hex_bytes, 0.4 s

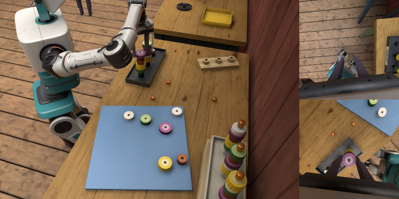R -48 702 976, 1 100 0, -93 1 -36, 54. L -362 630 1262, 1 100 1, 97 -1 -23, 40. Base. Camera 870, 0 73 68, 100 0 0

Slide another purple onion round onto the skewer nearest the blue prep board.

7FE7FF911800800800977800800800800800800AF6800800800
